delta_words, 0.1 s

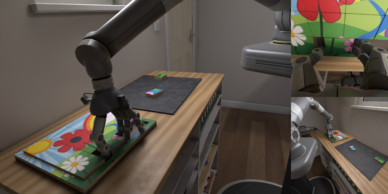R -116 347 532, 10 99 -7, 52 1 85, 81, tips 0 -55 176, 30 48 178, 0 49 178, -30 94 176. Base. Camera 385, -3 36 93, 100 8 0

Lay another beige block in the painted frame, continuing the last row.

R up 7 away 1 tipnear 4 cw 1 tipleft 2 open 8t500496500i500505500m500505500r500507496 B500500500
